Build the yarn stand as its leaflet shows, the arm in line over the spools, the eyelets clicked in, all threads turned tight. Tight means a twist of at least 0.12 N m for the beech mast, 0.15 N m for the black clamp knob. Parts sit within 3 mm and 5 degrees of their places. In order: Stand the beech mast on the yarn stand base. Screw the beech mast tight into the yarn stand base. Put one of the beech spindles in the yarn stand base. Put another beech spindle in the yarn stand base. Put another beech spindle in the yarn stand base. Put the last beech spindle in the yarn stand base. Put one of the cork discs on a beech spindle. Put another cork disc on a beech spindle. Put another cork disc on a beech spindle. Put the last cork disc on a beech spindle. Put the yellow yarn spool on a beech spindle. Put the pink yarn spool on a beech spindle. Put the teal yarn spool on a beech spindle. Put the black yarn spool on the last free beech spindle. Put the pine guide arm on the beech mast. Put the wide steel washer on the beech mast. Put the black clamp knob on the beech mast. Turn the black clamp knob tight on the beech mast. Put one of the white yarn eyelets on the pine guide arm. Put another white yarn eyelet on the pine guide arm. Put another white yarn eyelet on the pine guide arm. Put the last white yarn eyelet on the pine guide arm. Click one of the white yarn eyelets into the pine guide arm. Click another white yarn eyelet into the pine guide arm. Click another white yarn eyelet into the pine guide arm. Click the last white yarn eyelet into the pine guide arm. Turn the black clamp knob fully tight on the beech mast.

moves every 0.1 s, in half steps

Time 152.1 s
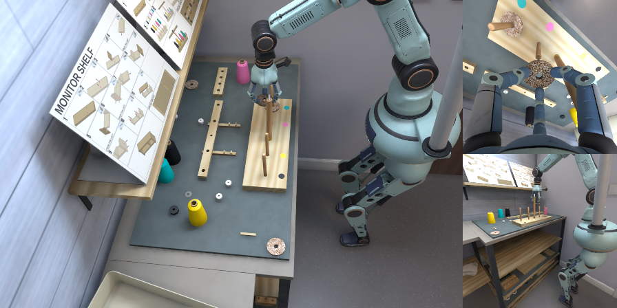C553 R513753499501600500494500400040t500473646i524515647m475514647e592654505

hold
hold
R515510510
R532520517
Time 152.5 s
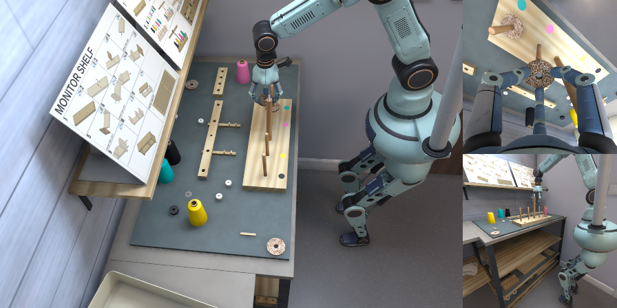C553 R515754501501600499494499400040t500473646i524515647m475514647e592653506

R530520517
R517518510
R506518505
R500516500
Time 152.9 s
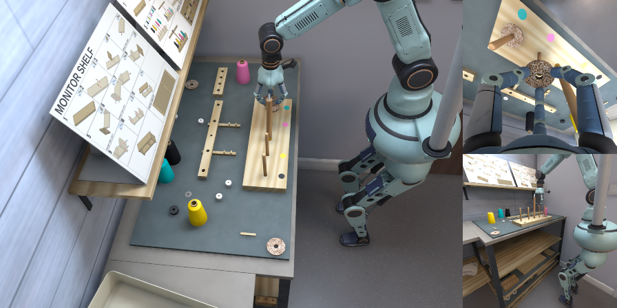C553 R518758503501600499494499400040t500473646i524515647m475514647e594652506

R500518500
R500522500
R500540500
R500560500
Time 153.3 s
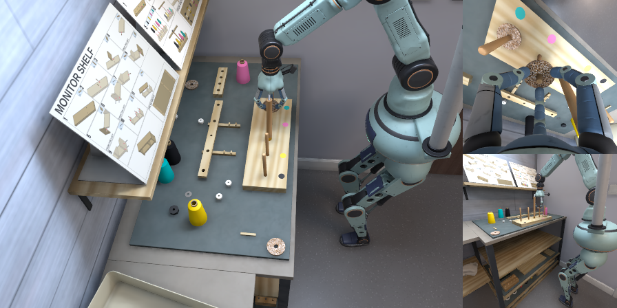C553 R518766503501600499494499400040t500473646i524515647m475514647e591654506

R501572498
R503574499
R502570501
R500562500
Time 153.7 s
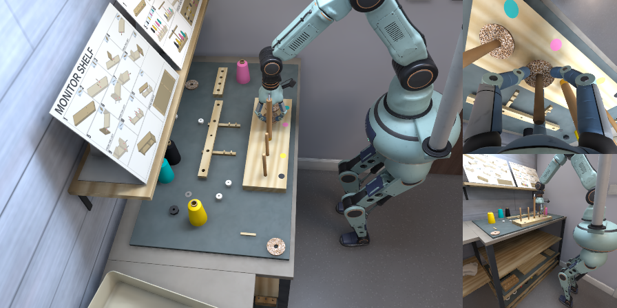C553 R519781503501600499494499400040t500473646i524515647m475514647e583659506

R500542500
R500524500
R500512500
hold
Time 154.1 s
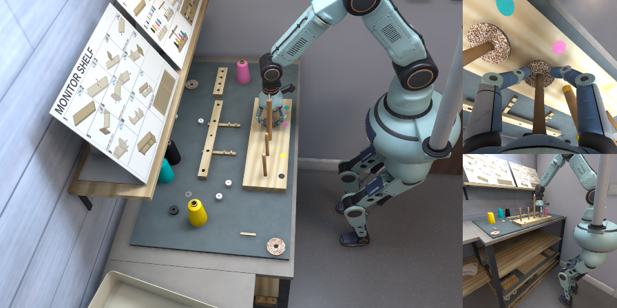C553 R519786503501600499494499400040t500473646i524515647m475514647e580662506

hold
Rt500515494i482488491m520489491
R500500500t500503498i494495496m508496496
R500498500t500489500i508503500m493504500
R500496500t500484500i514507500m488508500
R502480501t500484501i515508501m485509501
R502458501t500492500i509505500m491506500
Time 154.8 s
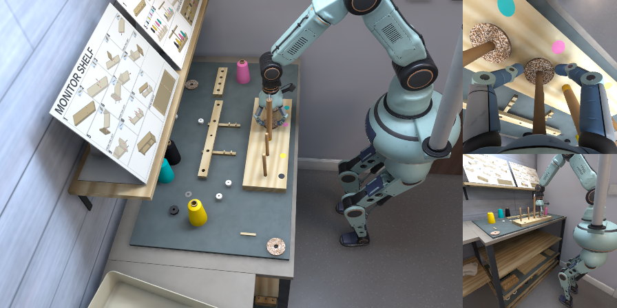C553 R519784503501600499494499400064t500459646i534520647m466519647e581661506

R500430500m497502500
R500410500
R500414500
R499428502
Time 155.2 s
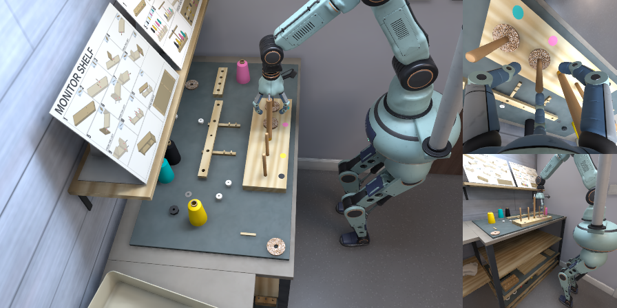C553 R519769503500600499494499400070t500457646i537521646m463522647e590655506

R491450514501498498500
R483470532502496496500
R466490557501498498500
R453504575
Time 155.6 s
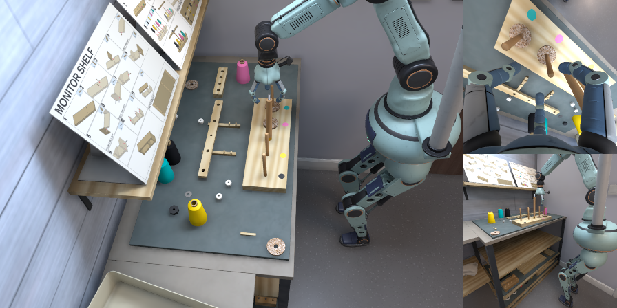C553 R515759510502600500496500400070t500457646i537521646m463521647e590655508

R451512565499502502500
R460512543499504502500
R477508520501502503500
hold
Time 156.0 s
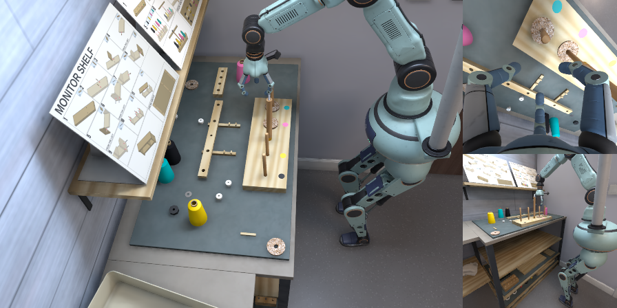C553 R506761520501600499494499400070t500457646i537521646m463521647e583660512

hold
hold
B501500500
B510502500
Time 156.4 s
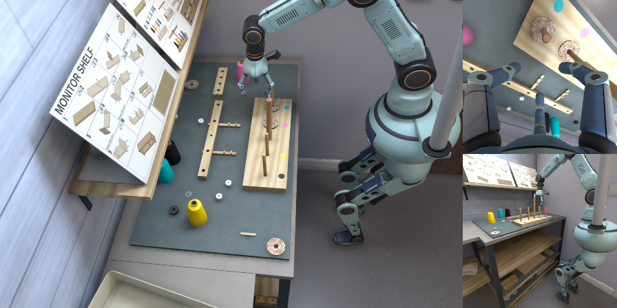C553 R506761520500600499494499400070t500457646i537521646m463521647e583659512

R500500500 B524505500
B534507500
B536507500
B527505500
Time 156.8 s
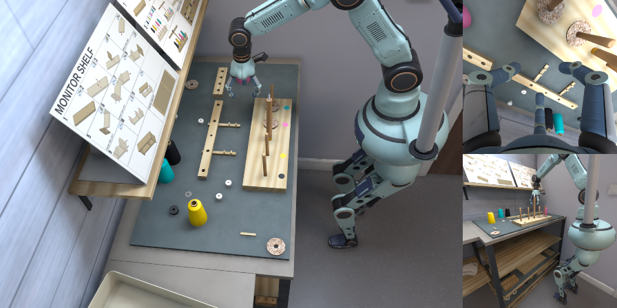C553 R492762518501600499494499400070t500457646i537521646m463521647e570659510

B512502500
hold
hold
hold
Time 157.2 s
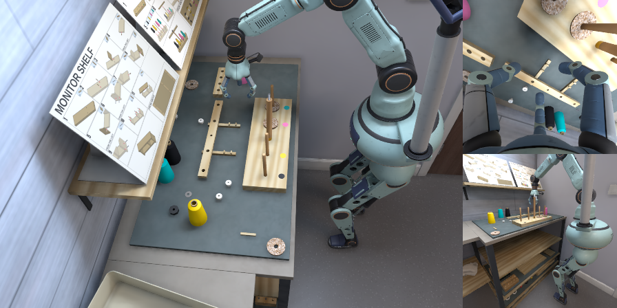C553 R491761518500600499494499400070t500457646i537521646m463521647e567659510

hold
hold
hold
R499500502t500499500i501501500m499501500
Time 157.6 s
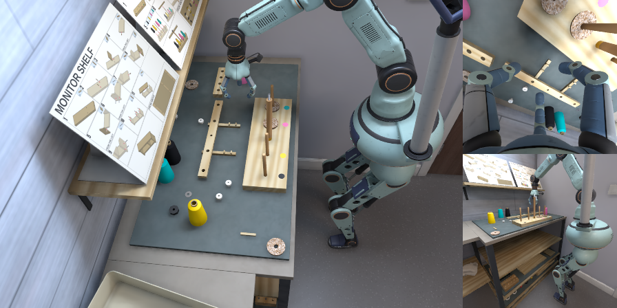C553 R490761518500600499494499400070t500457646i537521646m463521647e567659510

R487504514499508502500t500498500i502501500m498501500
R475510524500516504500
R471512528499524506500
R470512530498532508500
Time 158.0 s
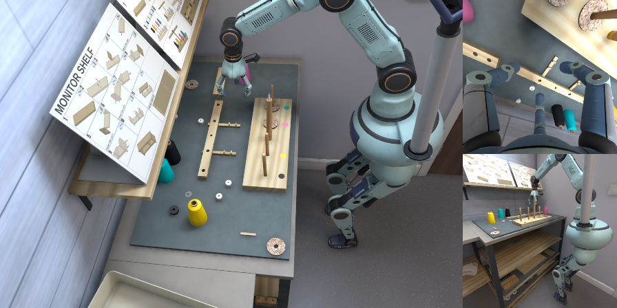C553 R486763522498600499483499401073t500455646i539522646m461522647e565662512

R474510527497536510500
R477510525497536510500
R479510521497536510500
R481510522496536509500
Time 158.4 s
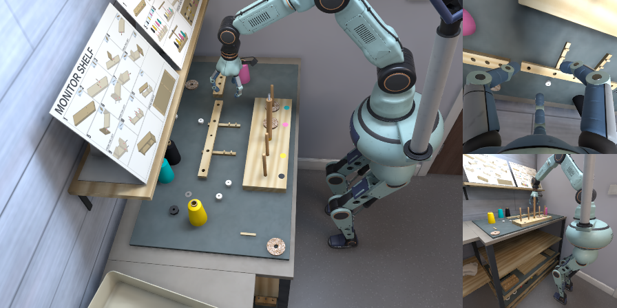C553 R480765527491600499457495410074t500455646i539522646m461522647e562664514

R482508520496536509500
R482508520496536509500
R482510518494536508500
R482510518494534508500
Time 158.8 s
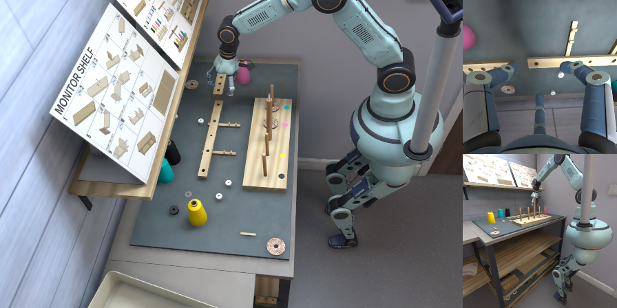C553 R476767532484599498434488425074t500455646i539522646m461522647e561665516

R482508518491536509500
R482508518491536509500
R484508519492536507500
R485508517492534507500
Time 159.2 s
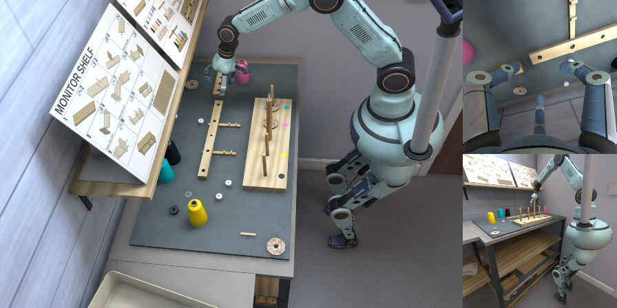C553 R472769536478597498418480447074t500455646i539522646m461522647e560667518

R483510516489534508500
R483510516489534508500
R485508517490534506500
R485508517488534506500
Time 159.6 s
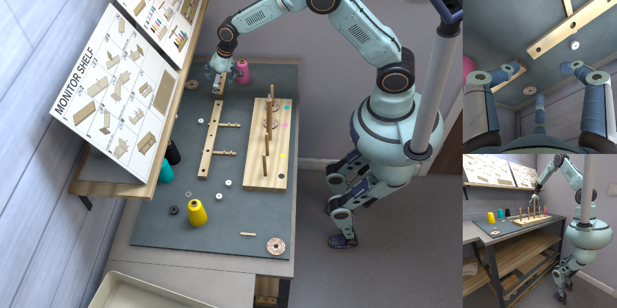C553 R468771539472596497409473469074t500455646i539522646m461522647e559668520

R483508516488534506500
R483508516488534507500
R483508516488534507500
R484508515486534506500
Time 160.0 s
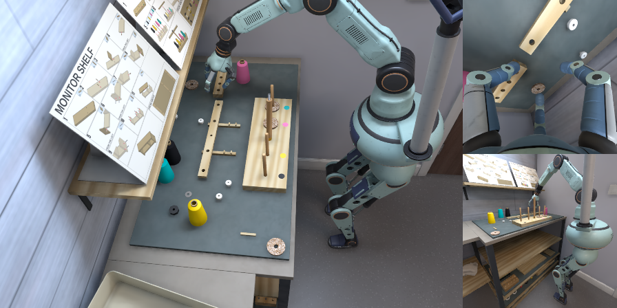C553 R464773543467594496406467497074t500455646i539522646m461522647e557670523

R483510516486534506500
R485510517487534505500
R483508516487534505500
R483508516486534506500
